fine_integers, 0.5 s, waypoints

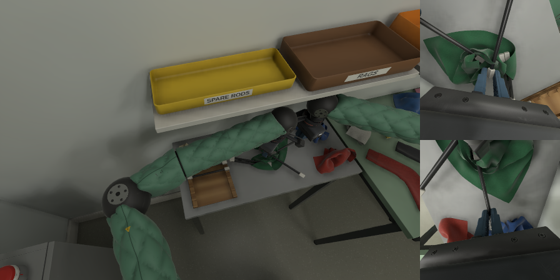R 762 -216 57, 0 0 -100, 97 23 0, 7. L 739 -73 43, 1 1 -100, -63 77 0, 15. Base. Camera 417 211 748, 52 -9 -85, -21 -98 -3
76207,-21551,5654,-19545,-24575,-32,703,73888,-7319,4268,-10504,29447,140,1530,0,0,0

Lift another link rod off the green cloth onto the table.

76204,-21553,5652,-19546,-24583,-23,659,74639,-7253,4722,-6720,30670,44,777,-8,0,0
